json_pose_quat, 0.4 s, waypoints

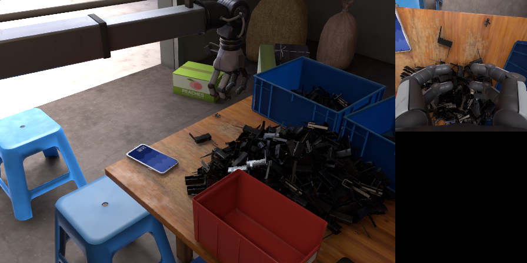R 236 912 653, 1 -1 -100, -9 100 -1, 32, tips 18 -24 131, 18 24 130, -18 24 131, -18 -24 131. Camera 910 156 1185, -61 57 -55, 68 73 0
{"arm": {"position": [0.236, 0.912, 0.653], "rotation": [0.003, -0.047, 0.999, -0.003], "gripper": 0.032, "thumb": [0.018, -0.024, 0.131], "index": [0.018, 0.024, 0.130], "middle": [-0.018, 0.024, 0.131], "ring": [-0.018, -0.024, 0.131]}}

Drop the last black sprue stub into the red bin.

{"arm": {"position": [0.138, 0.986, 0.647], "rotation": [0.002, 0.127, 0.992, -0.001], "thumb": [0.018, -0.025, 0.131], "index": [0.018, 0.024, 0.131], "ring": [-0.018, -0.023, 0.130]}}
